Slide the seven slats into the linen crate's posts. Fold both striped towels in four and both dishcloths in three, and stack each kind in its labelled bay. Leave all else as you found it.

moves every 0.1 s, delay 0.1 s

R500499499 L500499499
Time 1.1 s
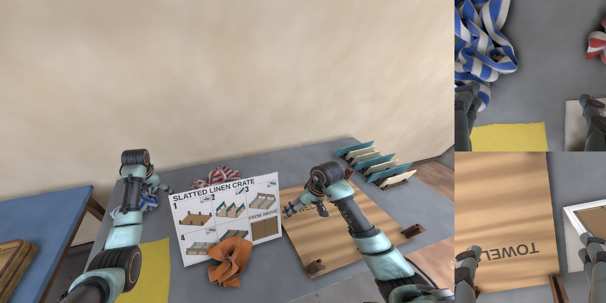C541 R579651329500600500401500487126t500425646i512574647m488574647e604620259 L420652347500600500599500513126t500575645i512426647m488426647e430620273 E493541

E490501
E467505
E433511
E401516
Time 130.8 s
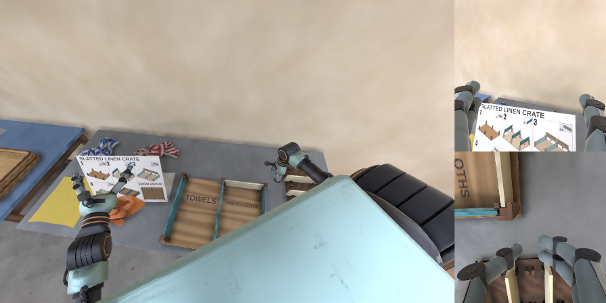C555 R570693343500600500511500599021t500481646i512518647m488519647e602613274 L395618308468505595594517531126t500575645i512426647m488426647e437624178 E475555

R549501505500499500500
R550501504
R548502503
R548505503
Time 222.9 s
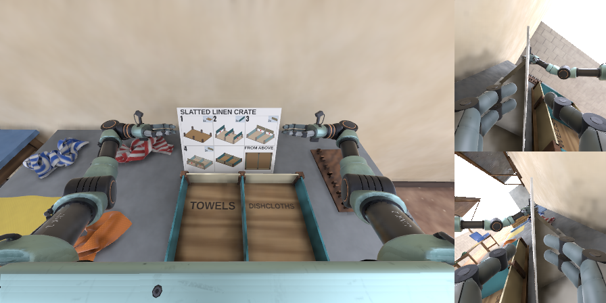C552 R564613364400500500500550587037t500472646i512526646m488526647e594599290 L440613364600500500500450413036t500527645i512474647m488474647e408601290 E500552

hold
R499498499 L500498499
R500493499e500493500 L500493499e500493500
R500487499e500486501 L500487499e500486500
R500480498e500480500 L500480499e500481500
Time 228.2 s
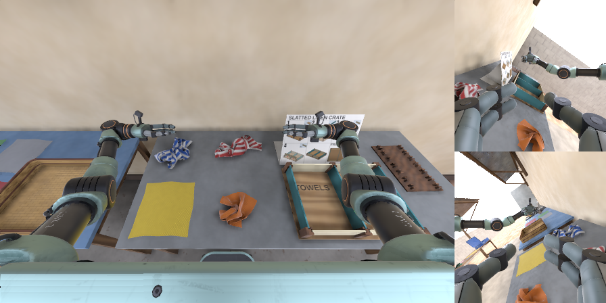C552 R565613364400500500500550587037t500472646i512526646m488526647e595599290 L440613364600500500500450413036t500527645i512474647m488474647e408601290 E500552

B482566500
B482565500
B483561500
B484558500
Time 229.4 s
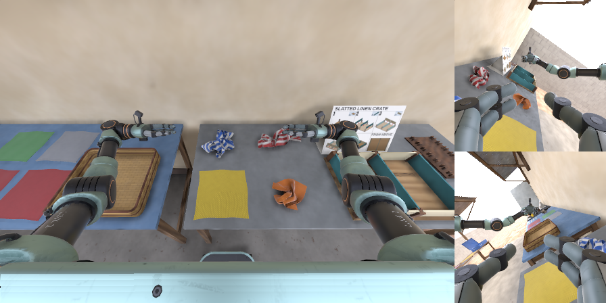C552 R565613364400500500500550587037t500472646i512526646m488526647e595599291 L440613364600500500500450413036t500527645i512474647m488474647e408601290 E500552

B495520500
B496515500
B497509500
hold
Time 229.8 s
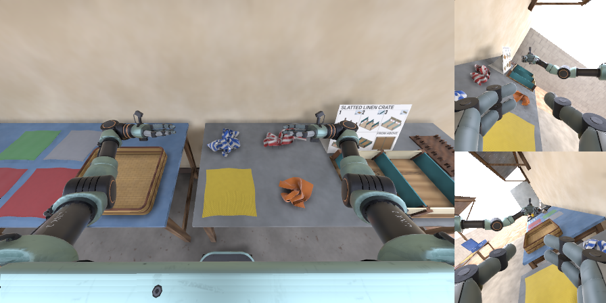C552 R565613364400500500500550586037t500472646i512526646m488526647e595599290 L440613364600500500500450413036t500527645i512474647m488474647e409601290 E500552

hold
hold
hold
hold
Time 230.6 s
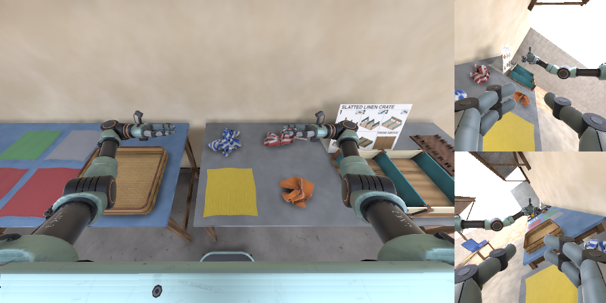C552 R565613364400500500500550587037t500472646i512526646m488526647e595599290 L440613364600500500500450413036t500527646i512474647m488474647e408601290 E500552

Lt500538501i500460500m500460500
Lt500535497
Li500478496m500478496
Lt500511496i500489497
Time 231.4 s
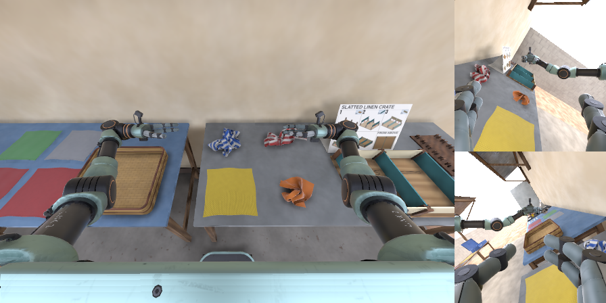C552 R565613364400500500500550587037t500472646i512526646m488526647e594599290 L440613364600500500500450413126t500575645i512426647m488426647e408601290 E500552

Rt500472504i500529504m500529503
Rt500461500i500536501m500536500
Rt500465497i500532498m500532498
Ri500523496m500523496
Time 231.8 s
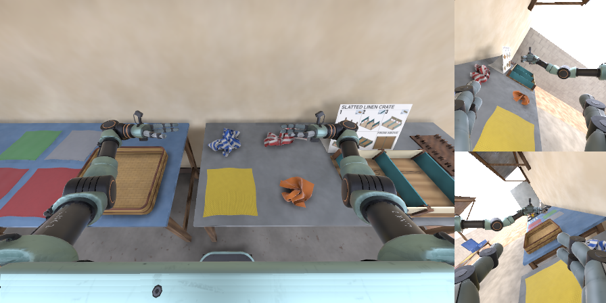C552 R565613364400500500500550587088t500447650i512551651m488551650e594599290 L440613364600500500500450413126t500576645i512426647m488426647e408601290 E500552

Rt500490497
hold
hold
R498504495501499498500t500507500i500493500m500493500 L502504495501501502500t500492500i500507500m500508500
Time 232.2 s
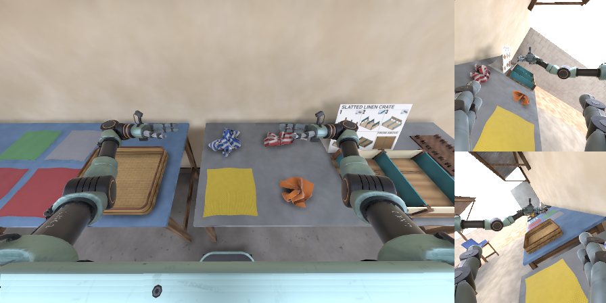C552 R565613364400500500500550587126t500425646i512574647m488573647e594599290 L440613364600500500500450413126t500576645i512426647m488426647e408601290 E500552

R495509491502499495500t500512500i500488500m500488500 L505509490502501504500t500487500i500512500m500512500
R492516485503498492500t500511500m500489500 L509516484503502507500t500488500i500511500m500511500
R490521479505497489500t500509499i500490499m500490499 L512521479505503510500t500491499i500510499m500511499
R486528474506496486500t500507499i500490499m500489499 L515528474506503513500t500493500i500511500m500511500
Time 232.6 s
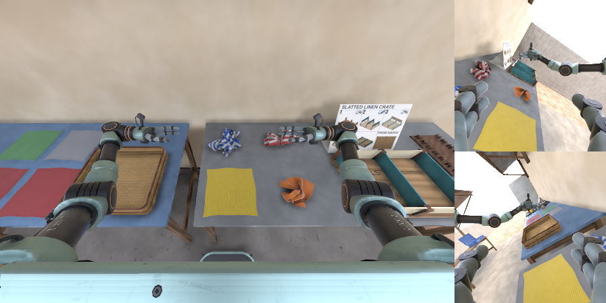C552 R563617360400507499502548588110t500436646i512563647m488562647e595603287 L442617360600506498501452412110t500564646i512437647m488437647e408605286 E500552

R484532471506496484500t500506500i500489500m500489500 L517532470507504515500t500494500i500511500m500511500
R483534469507496484500t500506500i500488500m500488500 L518535468507504516500t500494500i500512500m500512500
R483534469507495484500t500507500i500488500m500487500 L518534469507504516500t500494500i500511500m500512500
R483534469507495483500t500508500i500488500m500488500 L519534469507505516500t500493500i500511500m500512500
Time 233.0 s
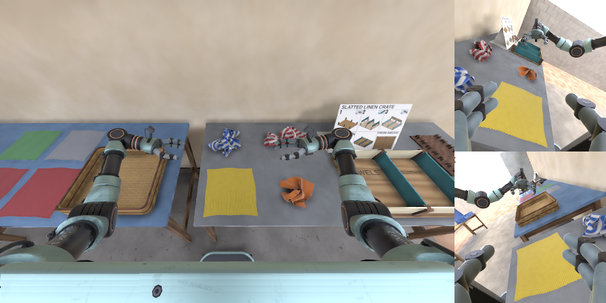C552 R556631349404529495507539592089t500444646i512550647m488550647e595613274 L449631349596527495506462408088t500556646i512450647m488451647e408614274 E500552

R483534470507495483500t500508500i500488500m500488500 L519534469507505516500t500492500i500512500m500512500
R483535470507495483500t500508500i500488500m500488500 L519535468507504516500t500491500i500512500m500512500
R482534469507495483500t500509500i500488500m500488500 L518535468507504516500t500491500i500512500m500512500
R482535468507495483500t500509500i500489500m500495500 L519535468507505516500t500491500i500511500m500505500
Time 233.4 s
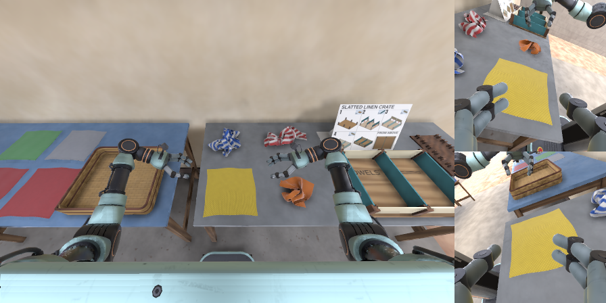C552 R549647337415552492508527596065t500453646i512536647m488535647e592621262 L457646336587549493507473404065t500547646i512464647m488465647e412623261 E500552

R482535468507496483500t500511500i500495500m500495500 L519535468507505516500t500489500i500505500m500505500
R482535469507496483500t500512500i500496500m500496500 L520535468507504516500t500488500i500504500m500504500
R482534469507495483500t500512500 L519535469507504516500t500488500
R481535469507495483500t500507499i500493499m500493499 L520535468507505516500t500493498i500507498m500507498
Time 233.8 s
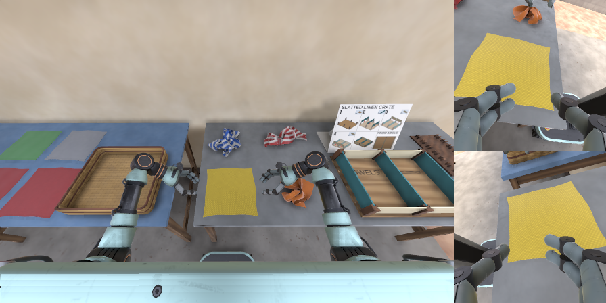C552 R542662324431572494507515599045t500466646i512527647m488527647e584628248 L464662323573568494506485401045t500534646i512473647m488472647e421629247 E500552

R482534470506495483500t500503500i500499500m500499500 L519534469507505516500t500497500i500501500m500501500
R484531473506496484500t500502500i500501500 L517531472506504514500t500499500
R487526477505497487500 L514526477505503512500
R491520483504497490500 L510519483504502509500t500499500
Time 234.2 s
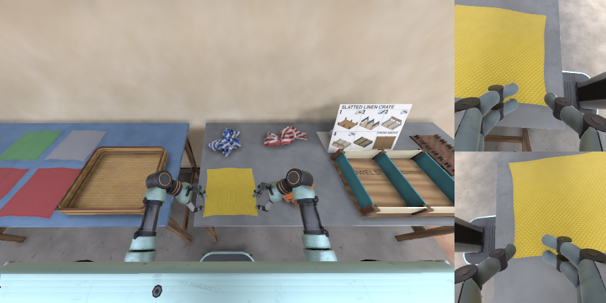C552 R535677312450587498503504600034t500473646i512524647m488524646e566632234 L472677311556583497502495400035t500527645i512476647m488476646e439633233 E500552

R494513489502498493500 L506512488503501506500
R497506495 L503506494501501504500
hold
R500500499 L501500500500500500500
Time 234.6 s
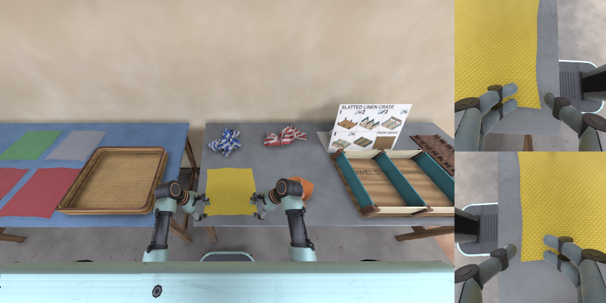C552 R532683307459591500500500600034t500474646i512525647m488525646e556632228 L475683305547588500500500400035t500527645i512475647m488475647e449632226 E500552

L500500500
hold
hold
hold
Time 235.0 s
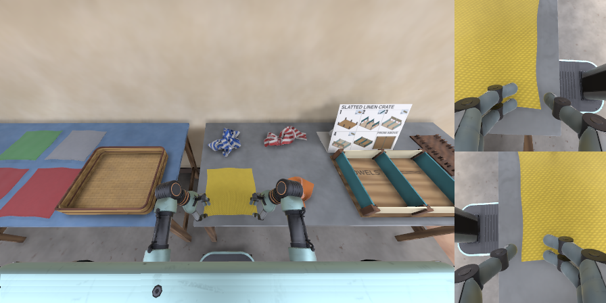C552 R532683306459591500500500600034t500474646i512525647m488525646e555632227 L475683305547588500500500400035t500527645i512475647m488475647e449632226 E500552

hold
hold
R500500501 L500500500
hold
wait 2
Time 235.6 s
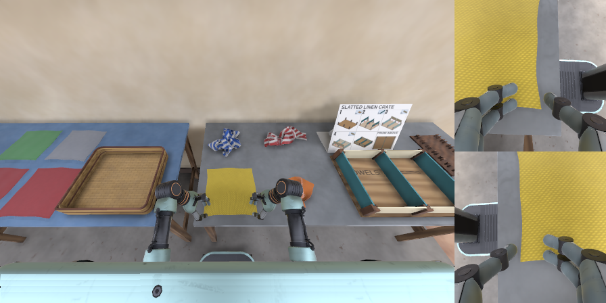C552 R532683307459591500500500600034t500474646i512525647m488525646e555632228 L475683305547588500500500400035t500527645i512475647m488475647e449632226 E500552

R500501500501500500500 L501501500501499500500
R500502500503501500500 L501502500503499500500
R501504499504502500500 L501505500504498500500
R501507499505502500500 L501508499505497500500
R501510499505502500500 L501510499506497500500
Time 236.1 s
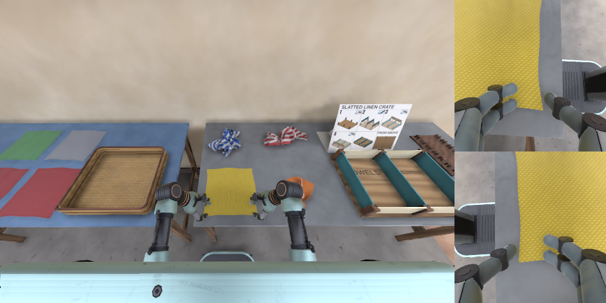C552 R532684307459591503502497600034t500474646i512525647m488525646e556632226 L475684306547588504502503400035t500527645i512475647m488475647e450631224 E500552

R500511499505502500500 L501511499506497500500
R500513500505502500500 L501513499505498500500
R500514500504502500500 L500514499504498500500
R500512500 L500511500
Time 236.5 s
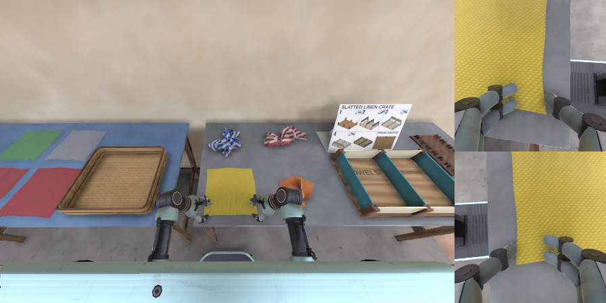C552 R533689307459591511505490599034t500474646i512525647m488525646e556631222 L476689306547588512505511401035t500527645i512475647m488475647e450631220 E500552

R500509499 L500509500
hold
hold
R500503500t500499500
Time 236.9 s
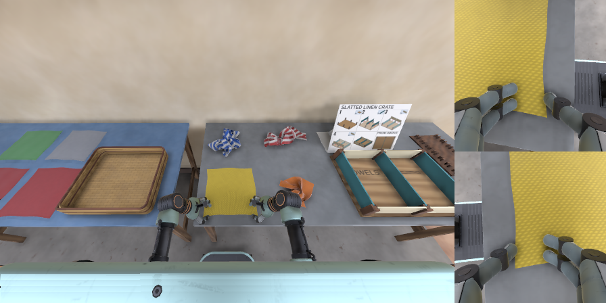C552 R533693308459590513506488599033t500475645i512525647m488525646e556631221 L476693306547587514507513401034t500526645i512475647m488475647e450631220 E500552

Lt500501501
Rt500498501
hold
Rt500502501i500496500m500496500 Lt500497501i500505500m500504500
R500503501501500499500t500504501i500495500m500495500 L499503501501500501500t500496501m500505500
R500503501502500499500i500495500 L500503501502499501500t500496500i500506500m500505500
R500503502t500505500i500495500m500495500 L500504502503499501500t500494500i500506500m500505500
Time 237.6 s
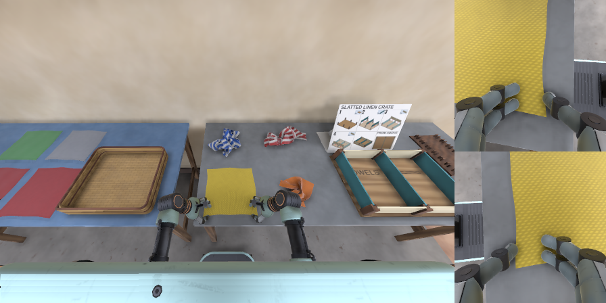C552 R533692308460591513506488599029t500475646i512522647m488521646e556631222 L476692306547587515507513401029t500525646i512479647m488478647e450631220 E500552

R500504503502501500500t500506500i500495500m500495500 L500504503503499500500i500506500m500505500
R500504503503501500500t500506500i500495500m500495500 L500504503504499500500t500495500i500506500m500505500
R500503502504501500500t500505500i500495500m500495500 L500503503504498501500t500495500i500506500m500505500
R500503502504502500500t500505500i500495500m500495500 L500503502504498501500t500495500i500506500m500505500
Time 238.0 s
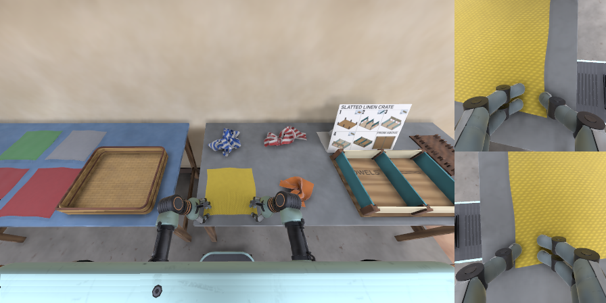C552 R533692308460590516506485599018t500481646i512516647m488516647e556631221 L476693307547587519509517402018t500520645i512486647m488484647e450630218 E500552

R500503503504502500500t500505500i500495500m500495500 L500503503504498500500i500506500m500505500
R500503502504502499500t500504500i500495500m500495500 L500503502505498500500t500496501i500506500m500506500
R500503501505502499500t500504500i500495500m500495500 L500503501505497500500t500496501i500506500m500505500
R500503501506502500500t500504501i500495500m500495500 L500503500506497500500t500496501i500506500m500505500
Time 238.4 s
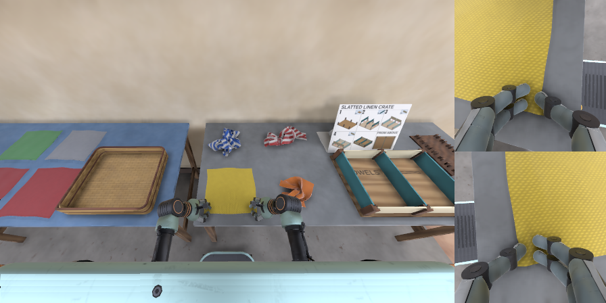C552 R533693309461589522509480598007t500487645i512511647m488511647e555630218 L476693308546585525512523403006t500514645i512492647m488490647e451629215 E500552

R500503501506502500500i500495500m500495500 L500503500506497501500t500495500i500506499m500506499
R500503501501501500500t500504501i500494500m500495500 L500503501500500501500t500495500i500505499m500506499
R500503502497499500500t500505500i500494500m500494500 L500503502494503500500t500495500m500506500
Rt500505500i500494500 L500503502493503500500t500495500m500506500
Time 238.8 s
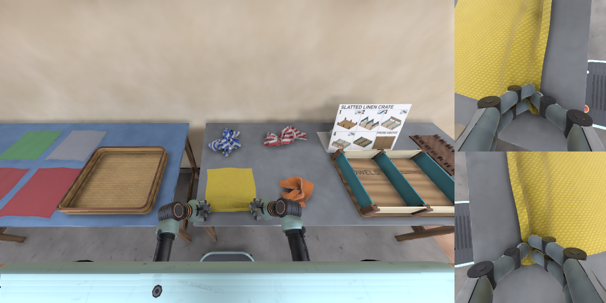C552 R533692310461588527511475596000t500491646i512505647m488507647e555630215 L476693309545584529513526404000t500508646i512498647m488493647e452629213 E500552

R500504500498499500500t500506500m500494500 Lt500494500m500506500
Rt500506500i500497499 Lt500497499m500502499
Rt500512494i500489495m500490496 Lt500486493i500511495m500511495
R499505499t500524485i500481489m500480489 Lt500475485i500519490m500521489
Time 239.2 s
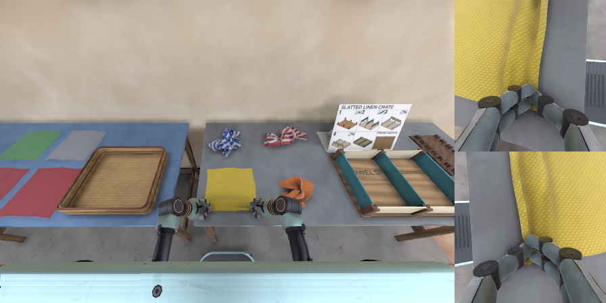C552 R533692310461588526510476597000t500494647i512503648m488505648e555630217 L476692309545586525511523403000t500507647i512498647m488494648e451630216 E500552

Rt500531478i500475485m500473484 Lt500469479i500524485m500527485
Rt500528480 Lt500470480
Li500521487
Ri500479487 Lt500480485m500517490
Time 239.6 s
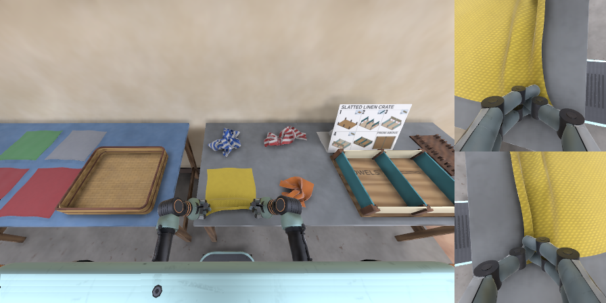C552 R533692310461588526510476597000t500497645i512498646m488504647e555630216 L476693309545586525511523403000t500496641i512506643m488503643e451630216 E500552

Ri500480487 Lt500481486i500516490
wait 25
R500499498 L500497499
R500493499 L500492499
R499488501 L500487501
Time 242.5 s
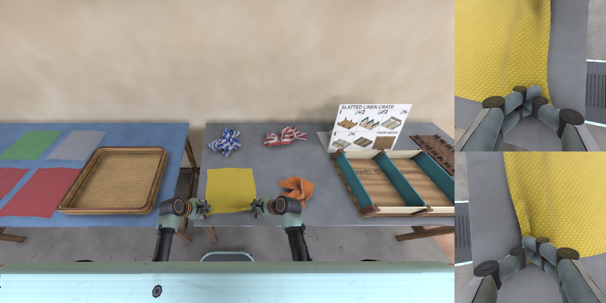C552 R533692309461588525510477597000t500497645i512498646m488504647e555630216 L476692308545586525511522403000t500496641i512506643m488503643e451630216 E500552

R499486501t500523485i500484490m500478488 L500486501
R500487501t500518490i500488493m500483492 L500486501
R500488501t500513493i500492495m500486494 L500488501t500509504i500490503m500493503
R500492501i500491495 L500492501t500510504i500490504
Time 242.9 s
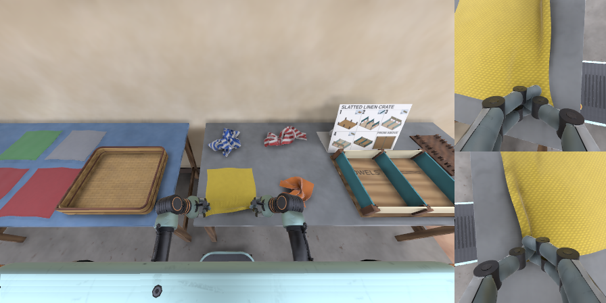C552 R533687310461589525510477597000t500497645i512498646m488504647e555630216 L476687309545586524511522403000t500496641i512506643m488503643e452629215 E500552

Li500490504m500493503
Lt500508503
Li500492503m500495502
Lt500508502
hold
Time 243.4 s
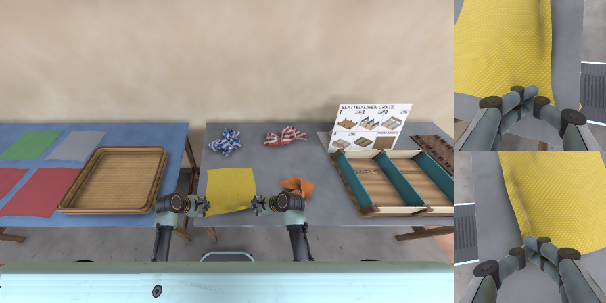C552 R533685310461589525510478597000t500497645i512499646m488504647e554630216 L476685309545586524511522403000t500499641i512503644m488500645e453629215 E500552

Lt500507502
Lt500506502i500492503
Lm500495502
L500500500t500510503i500488504m500492503
Lt500521504i500477506m500480504
L501501500499501500500t500532503i500471505m500474503
L501501500499501499500t500533504i500465506m500470503
L501501501499501499500i500478501m500481500
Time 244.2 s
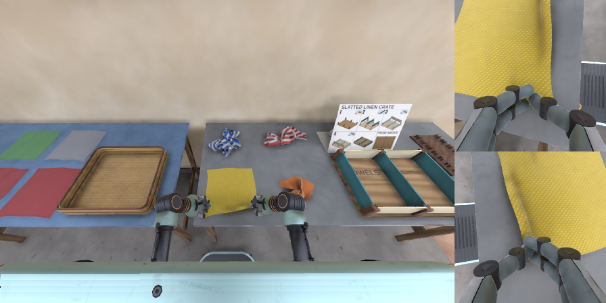C552 R533685310461589525510477597000t500497645i512499646m488504647e554630216 L476685309545586524511521403010t500515643i512489647m488486648e453629216 E500552

L501501501i500489499m500490499
L501501501498501499500t500501500i500497499m500497499
L501501501
L501502501498501500500t500499501m500501500
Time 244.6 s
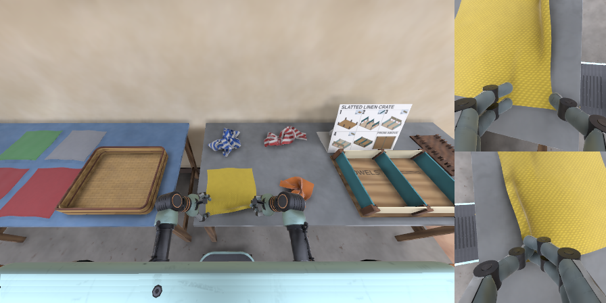C552 R533685310461589525510477597000t500497645i512499646m488504647e554630216 L476685309547586521510519402048t500533644i512468648m488468647e452630218 E500552

L502502501498501500500t500499501i500501500
L502501501498501499500t500499501
L501501501t500499500i500501499m500501499
L501501501499501499500t500499500i500501499
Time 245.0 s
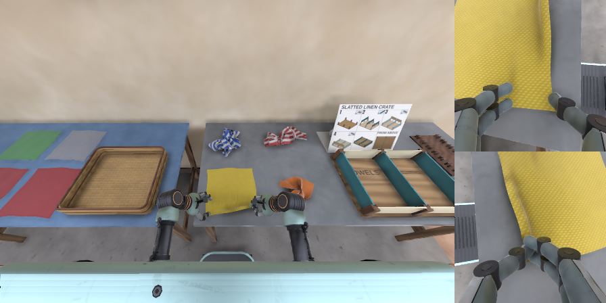C552 R533685310461589525510478597000t500497645i512499646m488504647e554630216 L477686310548586518509516402046t500532645i512469648m488469647e452630220 E500552

L501501501498501499500m500501500
L501501501t500499500i500501500m500501500
L501502501499501500500
L502501501499501499500
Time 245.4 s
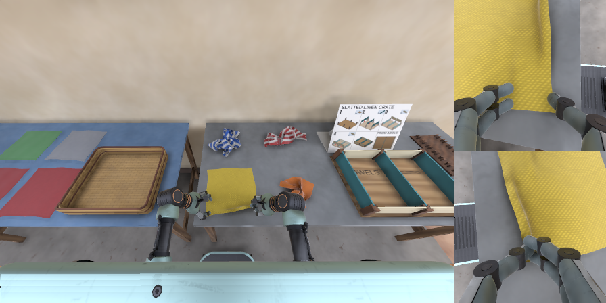C552 R533685310461589525510478597000t500497645i512499646m488504647e554630216 L477687310549586516508514401044t500531645i512470647m488470647e451631222 E500552

L501501500499501499500
L501501500499501500500
L501500500499501500500
hold
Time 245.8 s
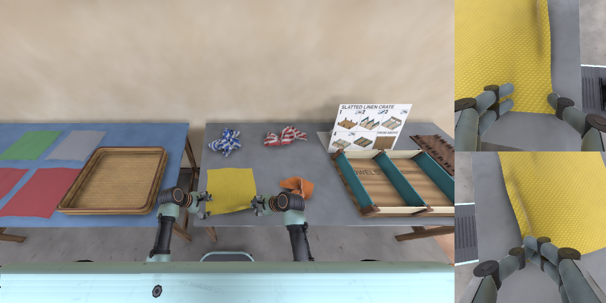C552 R533685310461589525510478597000t500497645i512499646m488504647e554630216 L478687311550586514506513401043t500531645i512471647m488470647e451631223 E500552

hold
hold
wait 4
L499506499500499500500
L499511499
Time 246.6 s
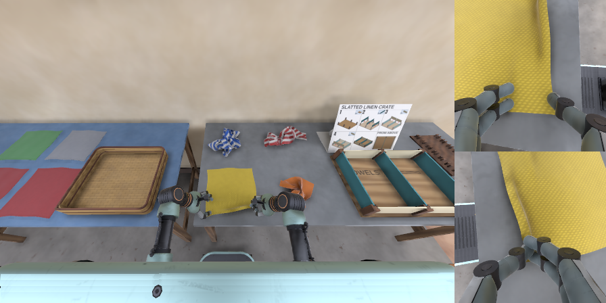C552 R533685310461589525510478597000t500497645i512499646m488504647e554630216 L478687311550586513506512401043t500531645i512471647m488470647e451631224 E500552

L500513499
L500512500
L500508499
hold
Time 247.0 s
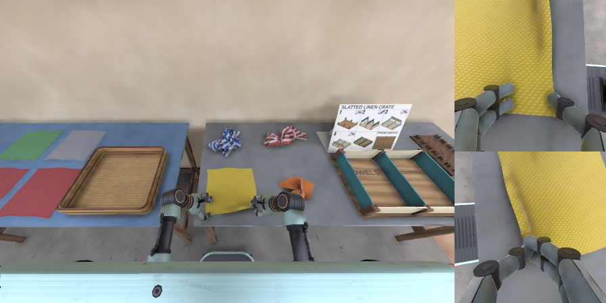C552 R533685310461589525510477597000t500497645i512499646m488504647e554630216 L478692311550586514507512401043t500531645i512471647m488470647e450631224 E500552

hold
L499502501t500493501i500509500m500508500
L499502502501499500500t500489501i500512500m500512500
L500502503502499501500t500489500i500507500
L500502503502499501500t500494500i500506500m500505500
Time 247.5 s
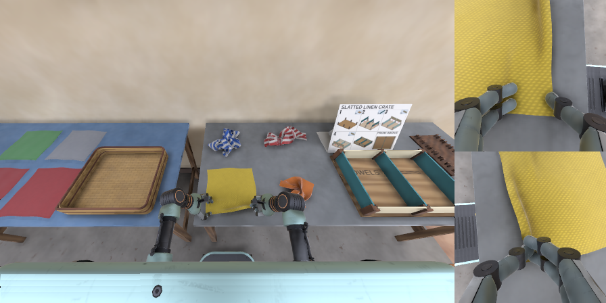C552 R533685310461589525510477597000t500497645i512499646m488504647e554630217 L478692311550585514507512401033t500527646i512477647m488476647e450631225 E500552

L500502503503499500500t500495499i500505499m500504499
L500502502503499500500t500485494i500514495m500511496
L500502502503499500500t500476489i500519492m500518493
L500501502502498500500t500484493i500513495m500513495
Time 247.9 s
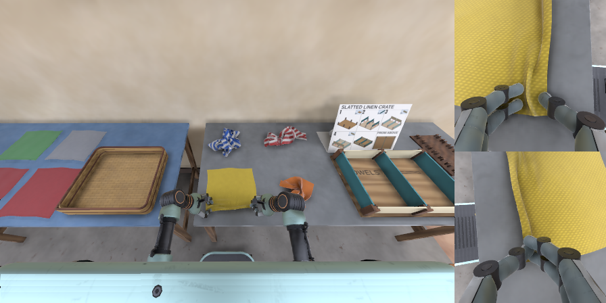C552 R533685310461589525510477597000t500497645i512499646m488504647e554630217 L478693312549585517509515402014t500516644i512486646m488484645e450631224 E500552

L500500502503498500500t500511505i500490504m500492504
L500499501503498500500t500517508i500487505m500487505
L500500500502499500500t500517507m500485505
Lt500506502m500488504
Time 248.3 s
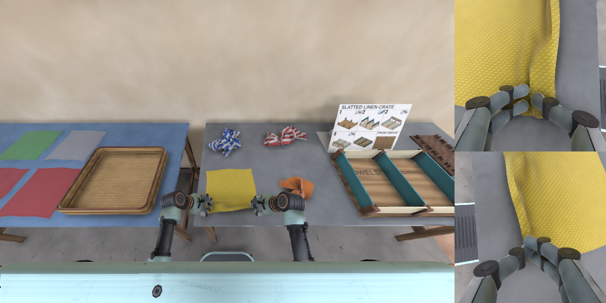C552 R533685310461589525510477597000t500497645i512499646m488504647e554630216 L478693313549584522511519402009t500514644i512487645m488488645e450631222 E500552

L500501500m500498501
L500500500t500505501m500503499
hold
Lt500505502m500503499
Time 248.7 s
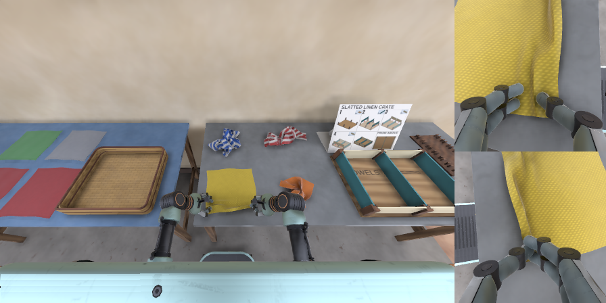C552 R533685310461589525510478597000t500497645i512499646m488504647e554630216 L478693313549584522512519403019t500518645i512483646m488481647e450631222 E500552

hold
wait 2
L500502499502499499500
L500503498503499499500
L500503498502499499500
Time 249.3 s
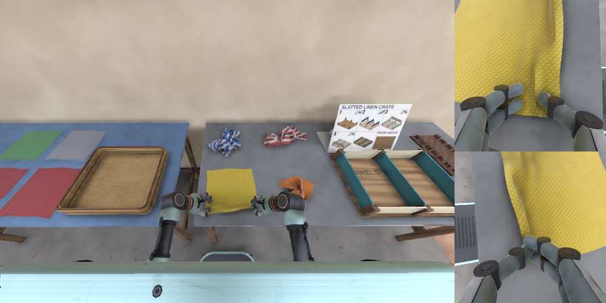C552 R533685310461589525510477597000t500497645i512499646m488504647e554630216 L478692314550583524513521403019t500518646i512483646m488482647e450631222 E500552

hold
hold
L501503500502499500500t500498501i500504500m500505500
L501503501504498500500t500496500m500506500
